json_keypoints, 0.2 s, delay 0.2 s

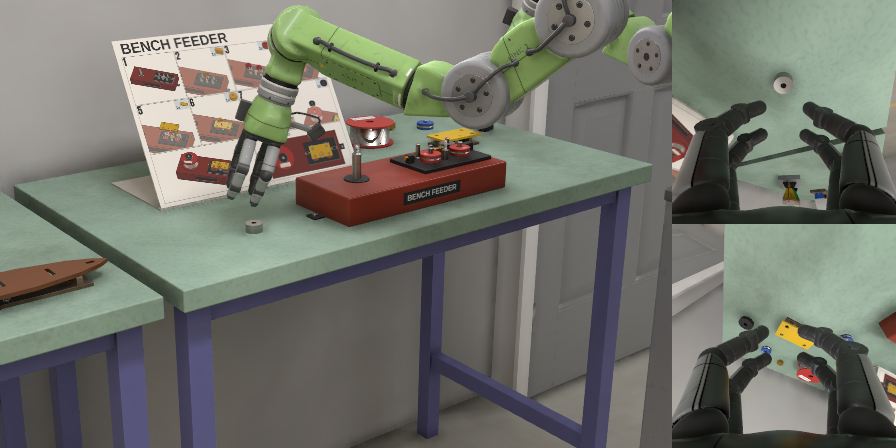R 582 -249 151, 40 -3 -91, -42 88 -22, 31, tips 19 -24 147, 18 23 147, -18 24 147, -18 -23 147. L 497 434 72, 17 30 -94, -86 51 1, 40, tips 18 28 146, 18 -28 146, -18 -28 146, -18 28 147. Base. Camera -848 1285 569, 75 -58 -33, -61 -79 0
{"right": {"points": [533.3, -244.8, 260.8, 592.4, -271.4, 156.6, 570.8, -226.3, 145.5], "thumb": [18.7, -23.8, 146.6], "index": [18.4, 23.4, 146.6], "middle": [-18.4, 23.5, 146.7], "ring": [-18.4, -23.5, 146.6]}, "left": {"points": [476.2, 397.8, 184.4, 470.9, 448.8, 71.9, 522.3, 418.5, 71.5], "thumb": [18.4, 28.1, 146.4], "index": [18.4, -27.6, 146.2], "middle": [-18.4, -27.7, 146.2], "ring": [-18.4, 27.6, 146.5]}, "base": [0.0, 0.0, 0.000]}

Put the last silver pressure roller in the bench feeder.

{"right": {"points": [533.4, -243.7, 261.1, 592.4, -270.1, 156.8, 571.0, -225.3, 145.8], "thumb": [18.6, -23.1, 146.2], "index": [18.4, 23.2, 146.8], "middle": [-18.4, 23.2, 146.4], "ring": [-18.4, -23.6, 146.6]}, "left": {"points": [476.9, 398.2, 179.6, 471.9, 449.2, 67.1, 523.3, 418.7, 66.8], "thumb": [18.4, 27.8, 146.6], "index": [18.4, -27.2, 146.3], "middle": [-18.4, -27.2, 146.3], "ring": [-18.4, 27.2, 146.3]}, "base": [0.1, 0.0, 0.000]}
